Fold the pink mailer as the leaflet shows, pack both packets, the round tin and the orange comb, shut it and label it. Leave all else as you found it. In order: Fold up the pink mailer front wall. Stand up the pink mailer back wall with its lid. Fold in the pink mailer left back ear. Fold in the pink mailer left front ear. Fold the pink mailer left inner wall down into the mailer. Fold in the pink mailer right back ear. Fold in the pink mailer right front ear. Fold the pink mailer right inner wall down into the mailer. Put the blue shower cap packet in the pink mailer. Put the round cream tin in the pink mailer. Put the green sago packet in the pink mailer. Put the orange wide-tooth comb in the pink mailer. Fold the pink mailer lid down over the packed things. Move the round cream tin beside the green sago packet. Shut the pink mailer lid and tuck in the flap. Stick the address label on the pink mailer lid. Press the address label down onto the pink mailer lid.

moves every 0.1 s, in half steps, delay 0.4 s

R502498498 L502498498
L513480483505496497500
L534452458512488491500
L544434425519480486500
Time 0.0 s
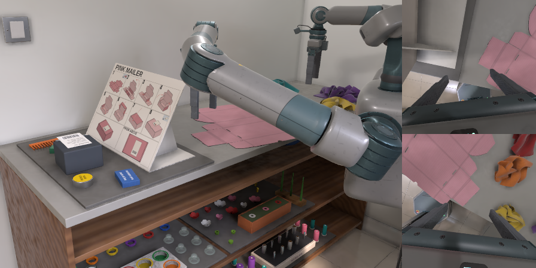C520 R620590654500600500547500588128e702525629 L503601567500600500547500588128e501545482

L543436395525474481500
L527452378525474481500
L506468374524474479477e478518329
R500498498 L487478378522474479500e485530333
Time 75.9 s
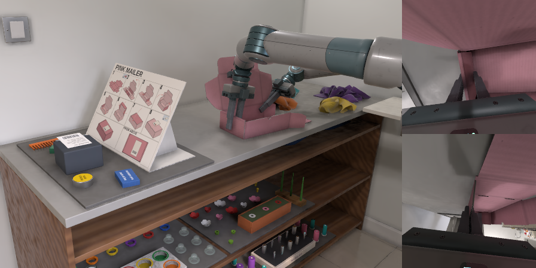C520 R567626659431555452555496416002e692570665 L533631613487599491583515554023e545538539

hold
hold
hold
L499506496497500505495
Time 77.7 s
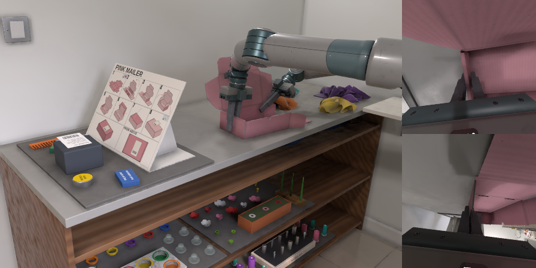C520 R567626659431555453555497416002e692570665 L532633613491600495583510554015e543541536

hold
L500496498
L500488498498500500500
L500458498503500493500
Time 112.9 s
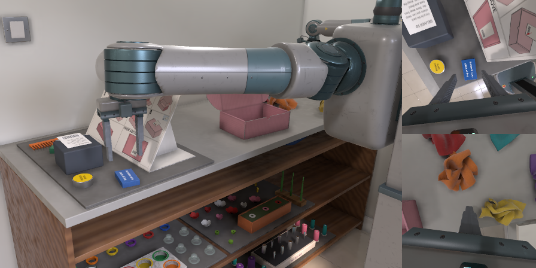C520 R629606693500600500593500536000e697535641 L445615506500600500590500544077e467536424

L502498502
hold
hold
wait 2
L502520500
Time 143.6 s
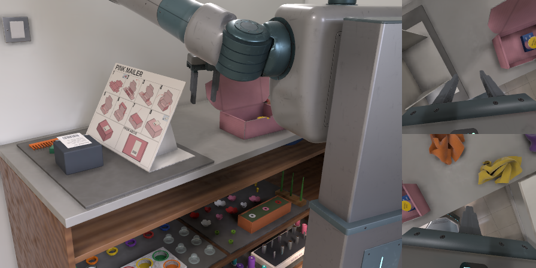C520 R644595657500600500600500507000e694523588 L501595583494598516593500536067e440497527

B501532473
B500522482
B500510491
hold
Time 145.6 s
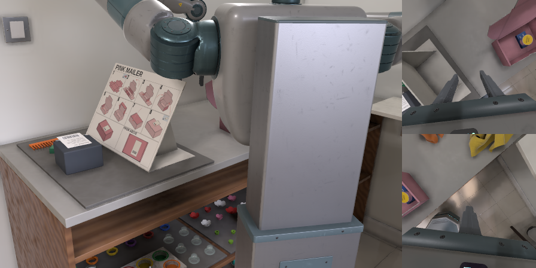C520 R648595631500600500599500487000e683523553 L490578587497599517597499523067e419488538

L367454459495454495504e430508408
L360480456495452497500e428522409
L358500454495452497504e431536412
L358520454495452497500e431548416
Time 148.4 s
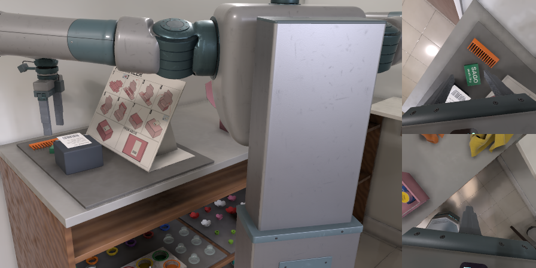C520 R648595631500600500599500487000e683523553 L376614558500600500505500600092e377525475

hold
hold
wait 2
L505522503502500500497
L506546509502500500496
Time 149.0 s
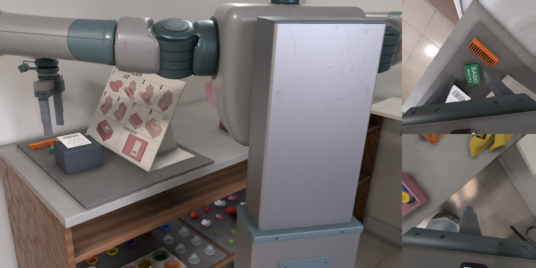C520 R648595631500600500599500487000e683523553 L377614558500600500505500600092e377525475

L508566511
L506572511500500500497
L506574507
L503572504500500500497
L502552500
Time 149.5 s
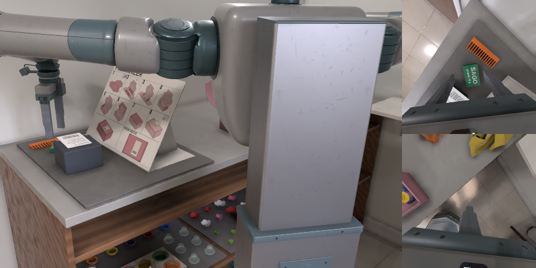C520 R648595631500600500599500487000e683523553 L377618559500600500505500600088e377526476

L502528498502500500497
hold
L500500498500500500497
hold
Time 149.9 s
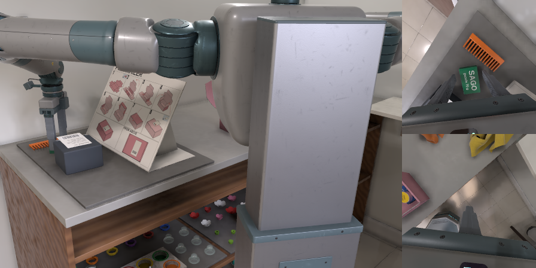C520 R648595631500600500599500487000e683523553 L378630560500600500505500600082e378528482

L500498500500500500497
hold
L502498498500500500497
hold
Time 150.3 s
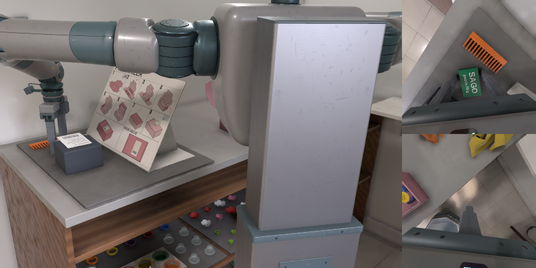C520 R648595631500600500599500487000e683523553 L378633560500600500505500600076e378529482

L502496498500500500497
hold
L502498500500500502497
L500498498
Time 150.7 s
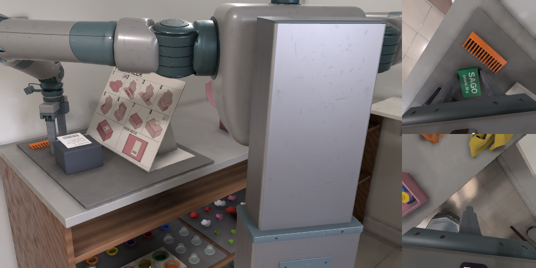C520 R648595631500600500599500487000e683523553 L378633560500600500505500600070e378529483

L500498498500500500497
hold
L502498498500500500497
hold
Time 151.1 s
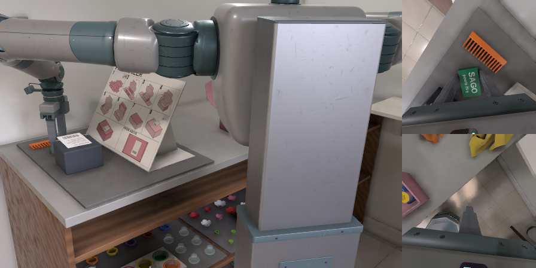C520 R648595631500600500599500487000e683523553 L378633560500600500505500600064e378529483

L502498498500500500497
hold
L500494500502500500497
L496476503
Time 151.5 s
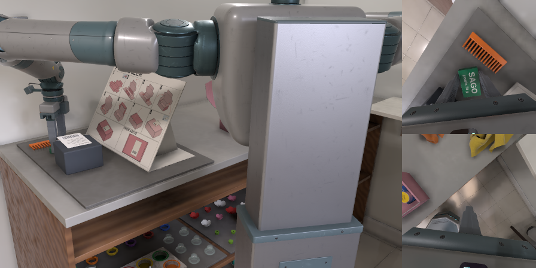C520 R648595631500600500599500487000e683523553 L378633560500600500505500600058e378529483

L494456509
L486442519500500500500
L481442526
L485456524
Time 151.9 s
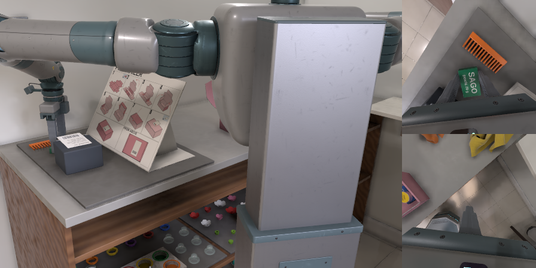C520 R648595631500600500599500487000e683523553 L378633560500600500505500600056e378529483

hold
hold
hold
hold
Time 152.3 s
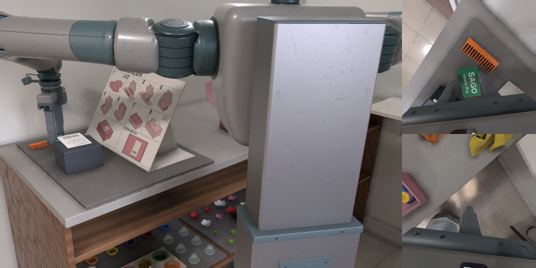C520 R648595631500600500599500487000e683523553 L375624564500600500505500600056e378528483

hold
L506452501500508500500
L515406503500516500500
L528368508500524500500
L543358511500528500500
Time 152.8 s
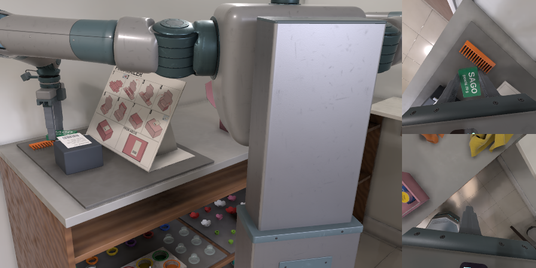C520 R648595631500600500599500487000e683523553 L375623565500600500505500600056e378527484

L561362516500530500500e506454511
L574368521500530500500
L587376527500530500500
L596386529498530500500
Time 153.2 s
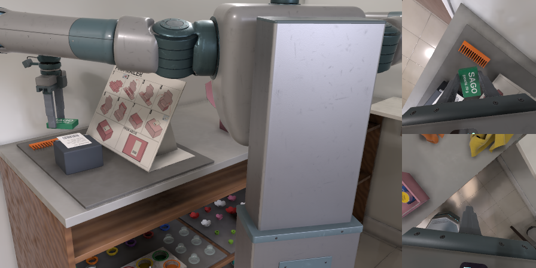C520 R648595631501600500599500487000e683523553 L377609566500600500513500599056e378525482

L607394531500532500500
L613402531500532498500
L619408530500532498500e528446564
L623414531500532498500e533442569
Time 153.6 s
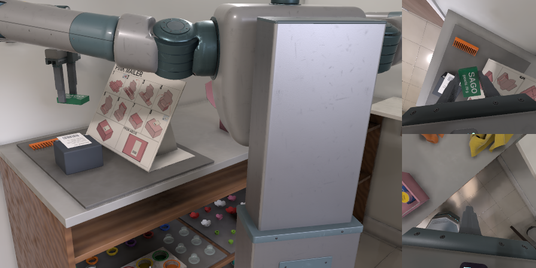C520 R648595631500600500599500487000e683523553 L389588570500600501529499596056e379518483

L627422531500530500500
L631428530500530500500
L633434531500530500500
L637440530500532498500e554446583
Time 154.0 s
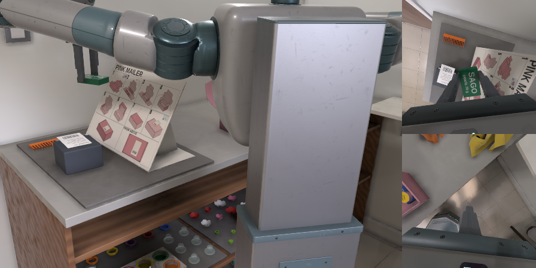C520 R648595631501600500599500487000e683523553 L407573575500600500546500589056e382510491

L640450532500532498500
L642460532500532498500
L644476533500530500500
L646490535500530500500e575470595
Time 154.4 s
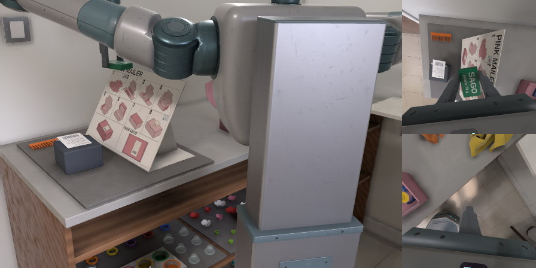C520 R648595631500600500599500487000e683523553 L428561580499600500560500580056e388501502

L645510537500530500500e579478596
L641524540500530498500e584488597
L636540543500522498500e586500596
L632550546e588510596
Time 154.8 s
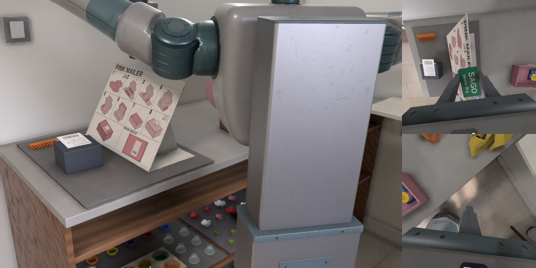C520 R648595631500600500599500487000e683523553 L450556586499600500573500568056e398494516

L627558549e592518595
L625562549e595524590
L621566552e600530587
L619570553e603536583
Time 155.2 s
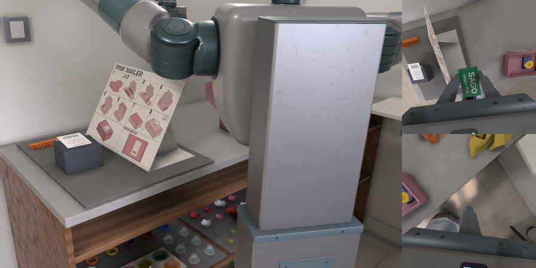C520 R648595631500600500599500487000e683523553 L473560593499600499583501556056e411491531

L618572555e607542580
L618574555e609544573
L616574555
L616574555
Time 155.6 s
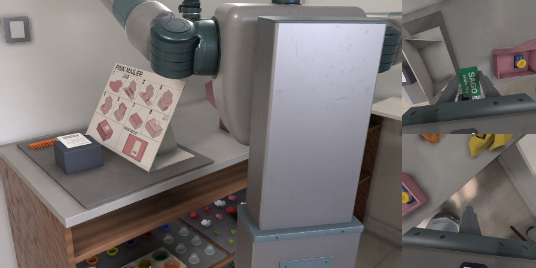C520 R648595631500600500599500487000e683523553 L493570601499600499583501555056e426493546

L614576556
L614576556
L610578557
L610582557
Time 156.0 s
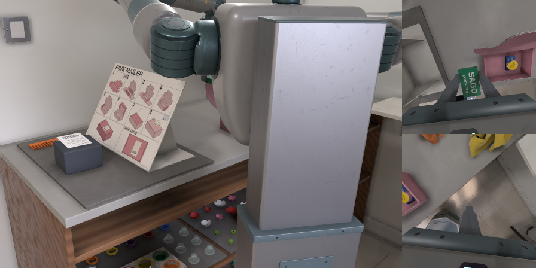C520 R648595631500600500599500487000e683523553 L513582610499600499583501556056e444500558

L603588554
L594596548
L564606534
L532616518
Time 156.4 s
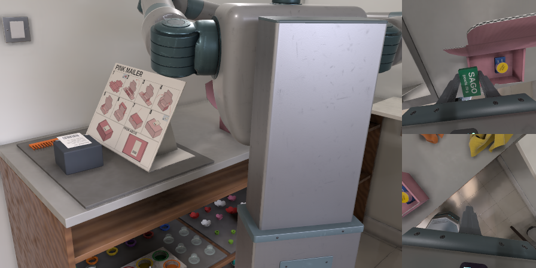C520 R648595631500600500599500487000e683523553 L531595620499600499583501555056e463510567

L507622505
L496622501
L495602497
L498576498
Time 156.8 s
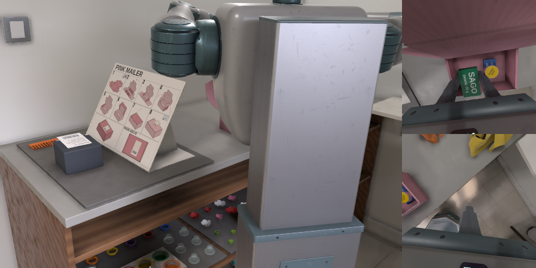C520 R648595632500600500599500487000e683522553 L546611627500600499583501555056e483523570

L500542498e518526496
L497518496502500500510e515512501
hold
L497498496
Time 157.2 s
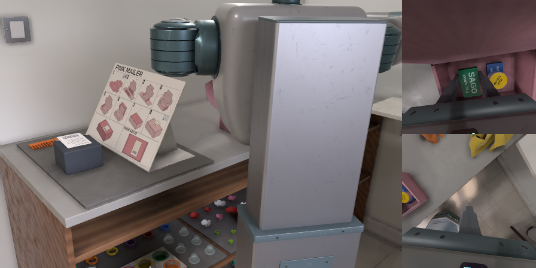C520 R648595632500600500599500487000e683522553 L546630627500600499583501555056e487536571

hold
hold
hold
hold
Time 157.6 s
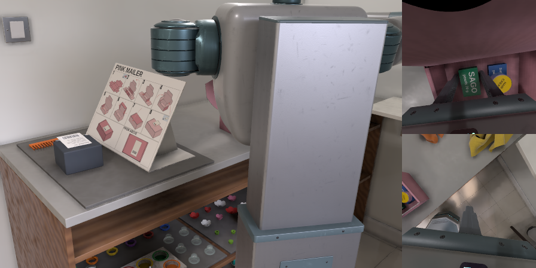C520 R648595631500600500599500487000e683522553 L546634627500600500583500555066e488539570

hold
L495496497
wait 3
L497458496
L497420496
L497386496
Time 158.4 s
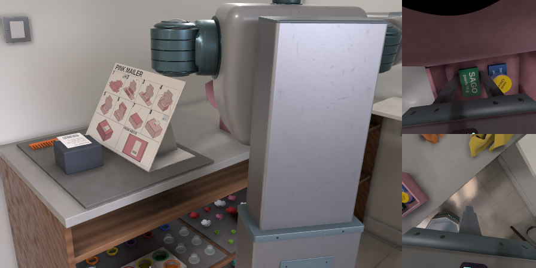C520 R648595631500600500599500487000e683523553 L546634627500600500583500555066e488538570

L494376493
L471378479
L442386467
L413396455
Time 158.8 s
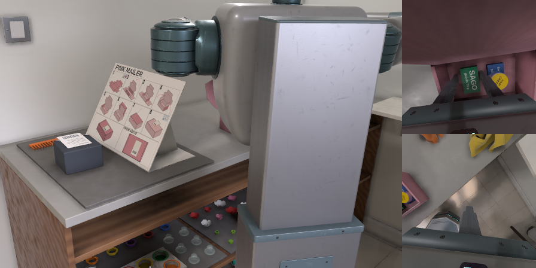C520 R648595632500600500599500487000e683523553 L546627628500600500583500556066e487535571

L397404446500494500500
L390410441500482498500e381426470
L385414438498466498500e384426461
L385416438498456498500
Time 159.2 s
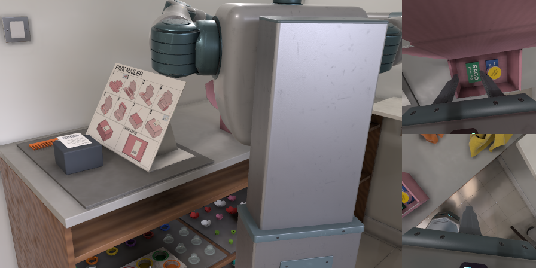C520 R648595631500600500599500487000e683523553 L541608625500600501583500555066e479522570

L385418438498452500500
L385418438498450500500
L383420439498448500500
L381420439498448500500
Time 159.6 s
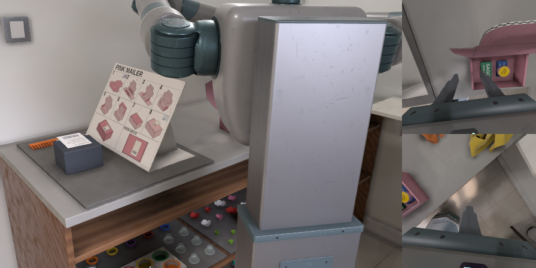C520 R648595631500600500599500487000e683523553 L524594616500600501577499564066e459509566

L379422440498448500503e402450424
L379424442500448500500e405452420
L377428442500448500500e409458415
L375432442498450500500e412466412
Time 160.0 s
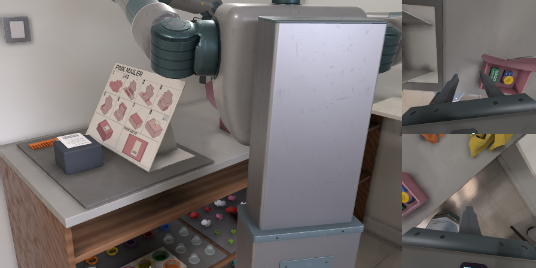C520 R648595631500600500599500487000e683523553 L506581607500600501556499583066e441498556

L372436443498450500500e416474411
L368444446498450500500e418484409
L364454447498448500500e419492409
L361466450498450500500e421504408
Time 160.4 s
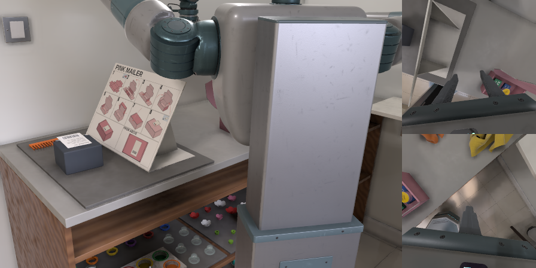C520 R648595631500600500599500487000e683523553 L486569598500600502530498595069e424490543

L359480452498450500503e426512411
L356496457500450500500e431522414
L355512461500448500500e436532419
L356528467500448500500e442540426
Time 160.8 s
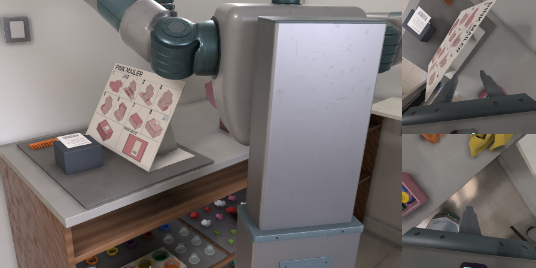C520 R648595631500600500599500487000e683523553 L465560590500600501503499600069e410486528

L357542471498450500500e448546435
L362554474498450500500e454550444
L366564477498450502500e459552451
L371574480498452502500e464552454
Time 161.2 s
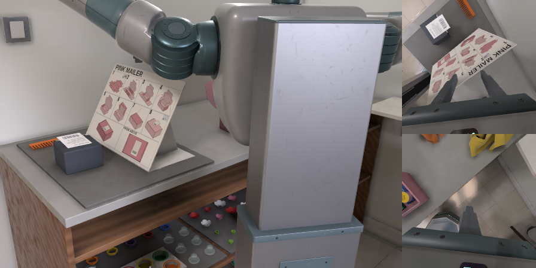C520 R648595631500600500599500487000e683523553 L442560584501600501475499597072e398489512

L374580482500456502500e467558462
L376584483500470502500e468570466
L378586483500482502500e473566471
L380590484
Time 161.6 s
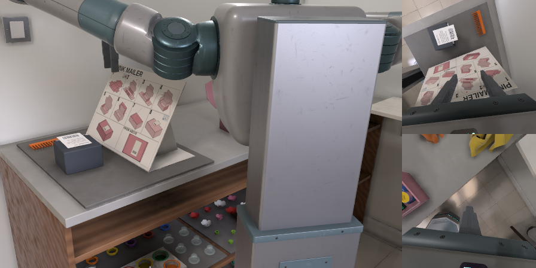C520 R648595631500600500599500487000e683523553 L420568580501600500449500586072e389497502

L383592486
L385594485
L386596485
L390600484
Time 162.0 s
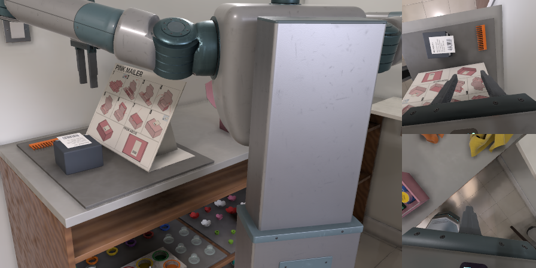C520 R648595631500600500599500487000e683523553 L400582578500600500435500576072e384507495

L393602486
L399608488
L410606488
L439580490
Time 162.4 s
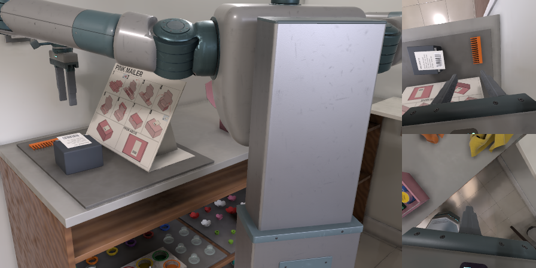C520 R648595631500600500599500487000e683523553 L382598576500600500435501576072e381515492

hold
L489514498
hold
hold
